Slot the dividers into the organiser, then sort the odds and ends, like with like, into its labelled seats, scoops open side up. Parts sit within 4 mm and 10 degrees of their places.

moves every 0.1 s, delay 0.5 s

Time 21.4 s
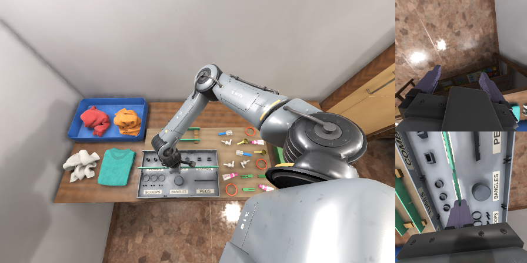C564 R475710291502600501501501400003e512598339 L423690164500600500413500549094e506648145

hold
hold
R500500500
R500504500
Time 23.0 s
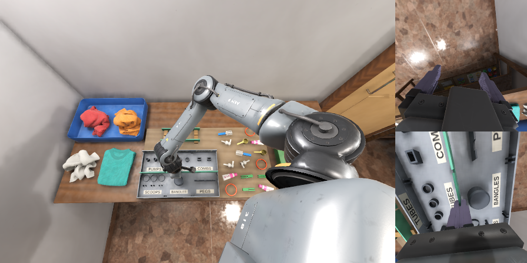C564 R475717290502600500501500400003e511603335 L423690164500600500413500549094e506648145

hold
R500503500500500502500
R501506500500500503500
R501508500
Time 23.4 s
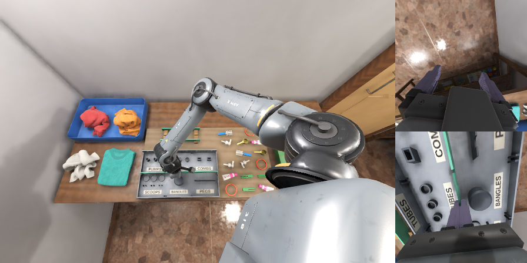C564 R475720290503600500501500400003e511604334 L423690164500600500413500549094e506648145

R501508500500500501514
R500505500
hold
hold
hold
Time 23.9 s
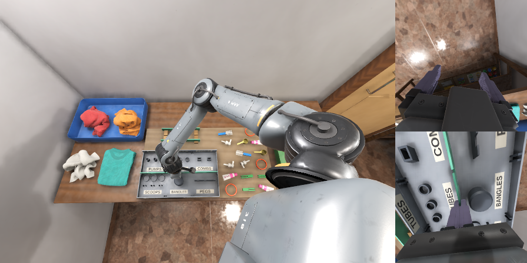C564 R475721290500600500501500400003e512606334 L423690164500600500413500549094e506648145

hold
hold
hold
hold
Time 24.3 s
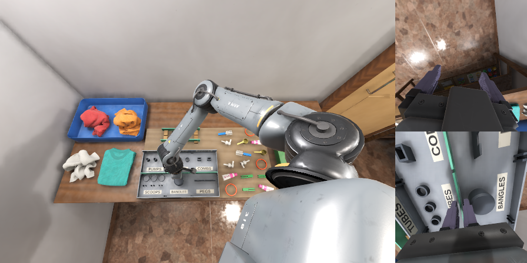C564 R475723290500600501501501400017e513606334 L423690164500600500413500549094e506648145

hold
hold
hold
hold
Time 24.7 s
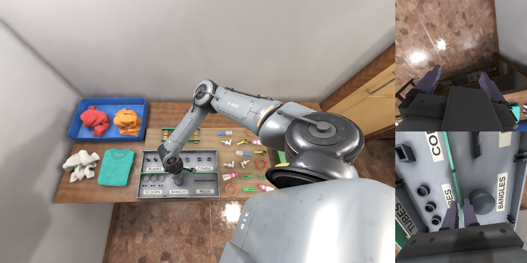C564 R475723290499600501501501400017e513606334 L423690164500600500413500549094e506648145

hold
R500490499e497492503
R500480501
R502475512
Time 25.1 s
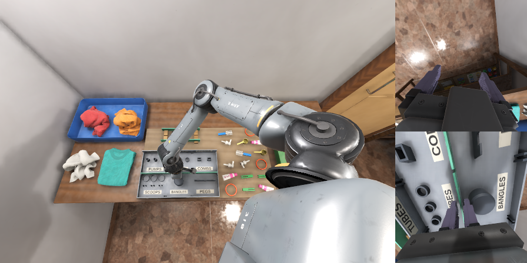C564 R475723290499600501501501400017e513606334 L423690164500600500413500549094e506648145

R505475525500500500505
R509482541
R511489552e528480524
R513494556e529481522
R513497556e528484518
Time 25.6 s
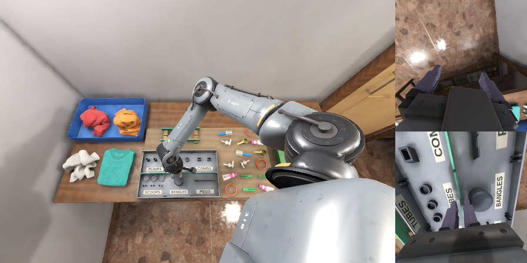C564 R475717290499600500501501400017e514601338 L423690164500600500413500549094e506648145

R512499554
R511500552
R510503545500500499500
R508506535
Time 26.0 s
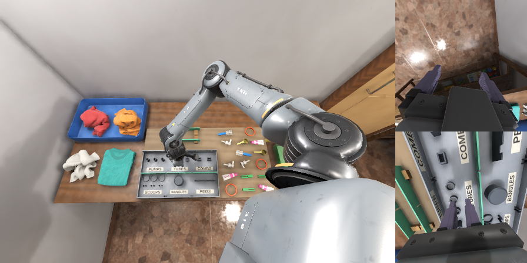C564 R479710310499600501501501400022e525593348 L423690164500600500413500549094e506649146

R504510520
R502513509
R500509502
hold
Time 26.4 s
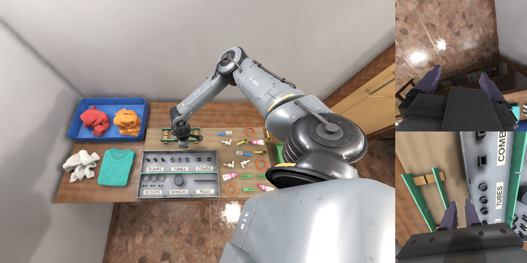C564 R485710333500600500501500400022e535589353 L423690164500600500413500549094e506649145

R500500501
hold
R500501500
R500507500
